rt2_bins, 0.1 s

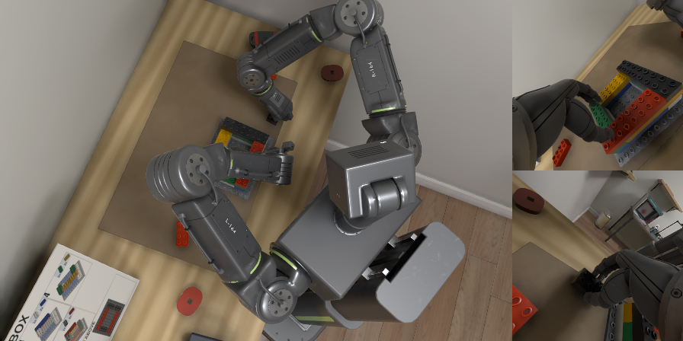R 368 -209 43, 0 1 -100, -96 -26 0, 27, tips 13 18 104, 20 57 105, 5 57 105, -9 35 47, -18 35 42. L 332 -4 104, 0 0 -100, -98 -21 0, 52, tips 13 -7 104, 19 -71 105, 4 -71 105, -9 -34 53, -18 -33 47. Base. Camera 137 322 1346, 12 -27 -96, -73 -67 10

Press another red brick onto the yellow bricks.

0 128 130 137 127 129 117 218 128 128 128 128 128 128 128 128 128 128 128 128 128 128 128 132 133 129 127 128 112 92 128 128 128 128 128 128 128 128 128 128 128 128 128 128 128 128 128 128
